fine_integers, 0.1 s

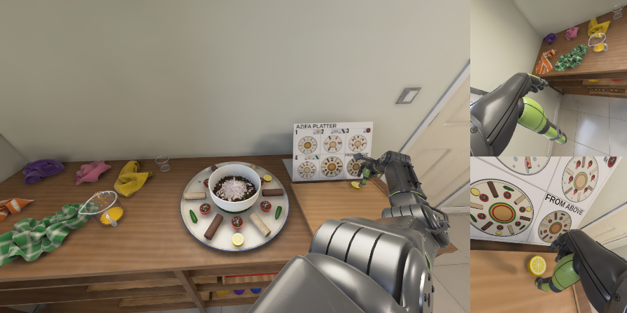R 109 -872 62, 0 0 -100, 39 -92 0, 40, tips 15 9 125, 14 84 125, 6 44 74, -10 40 66, -21 39 60. L 290 438 469, 0 0 -100, -100 0 0, 96, tips 15 12 123, 21 -106 124, 4 -106 125, -13 -107 122, -28 -104 102. Base. Head -40 37. Camera 85 -57 614, 61 -51 -60, -64 -77 0
10869,-87225,6164,-30761,-6323,-4,4017,1515,881,12452,1444,8440,12537,606,4356,7424,-1019,4002,6625,-2124,3886,5950,28951,43818,46907,-22212,22210,-13,9600,1503,1198,12309,2111,-10565,12424,398,-10619,12530,-1255,-10691,12154,-2814,-10436,10222,0,0,0,-6975,6489

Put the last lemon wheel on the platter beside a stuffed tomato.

10855,-87225,3838,-30751,-6310,-17,4064,1513,891,12453,1446,8457,12537,608,4376,7383,-1027,4021,6581,-2092,3877,5958,28954,43817,46903,-22218,22217,-18,9600,1501,1198,12309,2112,-10565,12424,397,-10619,12530,-1257,-10691,12154,-2815,-10436,10223,-6,-4,-2,-6969,6489
